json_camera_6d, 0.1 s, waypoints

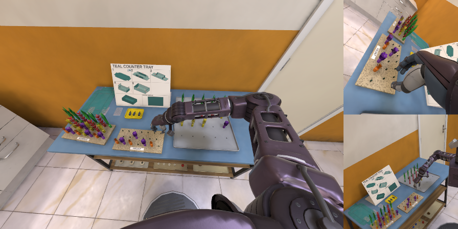R -65 84 592, 0 64 77, -93 -28 23, 27, tips 13 20 105, 20 60 105, 5 59 105, -8 34 54, -18 33 50. Base. Head -12 50. Camera 647, 0 -64 -77
{"arm": {"position": [-0.065, 0.084, 0.592], "rotation": [-0.365, 0.714, -0.597, -0.931, -0.283, 0.231], "gripper": 0.027, "thumb": [0.013, 0.020, 0.105], "index": [0.020, 0.060, 0.105], "middle": [0.005, 0.059, 0.105], "ring": [-0.008, 0.034, 0.054], "little": [-0.018, 0.033, 0.050]}, "base": [0.000, 0.000, 0.000], "head": [-0.203, 0.872]}

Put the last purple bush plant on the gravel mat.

{"arm": {"position": [0.017, 0.062, 0.600], "rotation": [-0.402, 0.703, -0.587, -0.916, -0.310, 0.256], "gripper": 0.028, "thumb": [0.013, 0.019, 0.105], "index": [0.020, 0.060, 0.106], "middle": [0.006, 0.060, 0.105], "ring": [-0.008, 0.034, 0.055], "little": [-0.018, 0.033, 0.049]}, "base": [0.000, 0.000, 0.000], "head": [-0.198, 0.871]}
